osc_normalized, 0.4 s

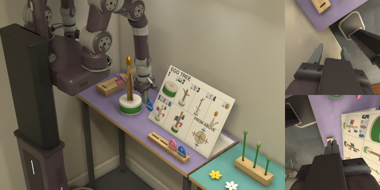R 329 -216 962, 7 -2 -100, 99 -12 7, 6. L 274 241 1091, 1 0 -100, -76 -66 -1, 61. Base. Camera -990 -1382 2130, 62 56 -54, 67 -74 0

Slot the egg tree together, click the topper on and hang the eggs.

[-0.007, 0.147, 0.118, 0.023, 0.070, 0.011, 1.00, 0.003, 0.001, -0.001, 0.000, 0.000, 0.000, -0.30, 0.000, 0.000, 0.000]
